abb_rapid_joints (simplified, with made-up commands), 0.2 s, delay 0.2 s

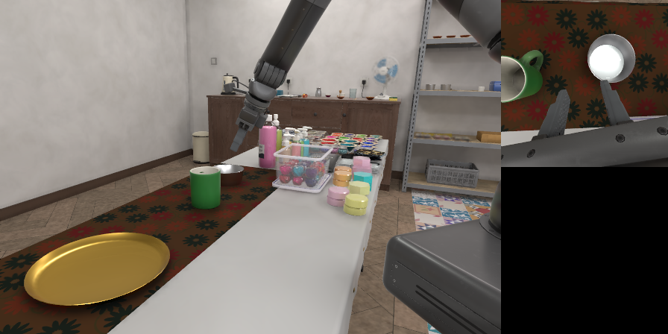R joints -25 39 -10 98 41 22 103, 701 246 847, 37 28 -88, 83 -53 18, 46. Camera -191 545 1025, 90 -34 -26, -35 -93 1
MoveAbsJ [-25.0,38.6,-9.7,97.9,41.4,22.2,103.5], v10, fine, tool0;
g_MoveTo 45.8;

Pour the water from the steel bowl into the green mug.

MoveAbsJ [-25.5,46.0,-9.4,93.4,46.4,16.7,108.6], v150, fine, tool0;
g_MoveTo 44.6;
